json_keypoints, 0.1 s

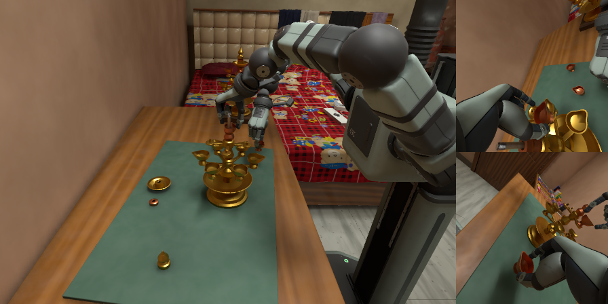R 382 -156 98, -1 0 -100, 42 91 0, 17, tips 13 18 105, 13 58 106, 6 37 53, -8 35 48. L 487 -32 225, 0 0 -100, -82 57 0, 26, tips 12 -12 104, 12 -64 105, 5 -37 54, -8 -35 47. Base. Camera 508 693 547, -2 -87 -50, -100 1 2
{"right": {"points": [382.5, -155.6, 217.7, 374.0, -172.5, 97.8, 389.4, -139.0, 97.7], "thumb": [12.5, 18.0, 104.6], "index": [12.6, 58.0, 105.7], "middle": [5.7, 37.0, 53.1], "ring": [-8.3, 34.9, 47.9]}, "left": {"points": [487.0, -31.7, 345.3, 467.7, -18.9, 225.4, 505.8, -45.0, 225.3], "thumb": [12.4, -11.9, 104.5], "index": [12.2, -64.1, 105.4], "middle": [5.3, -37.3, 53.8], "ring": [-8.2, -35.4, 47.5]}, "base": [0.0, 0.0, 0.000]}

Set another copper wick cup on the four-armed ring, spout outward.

{"right": {"points": [398.5, -141.7, 266.0, 392.3, -152.2, 146.1, 402.6, -132.5, 145.9], "thumb": [12.8, 28.0, 102.7], "index": [13.9, 47.8, 103.5], "middle": [5.7, 38.0, 52.2], "ring": [-8.3, 35.9, 47.0]}, "left": {"points": [487.1, -26.0, 371.1, 465.3, -11.6, 251.2, 508.0, -40.6, 251.1], "thumb": [12.4, -8.9, 104.5], "index": [12.3, -68.5, 105.4], "middle": [5.3, -36.3, 60.5], "ring": [-8.2, -33.4, 52.2]}}
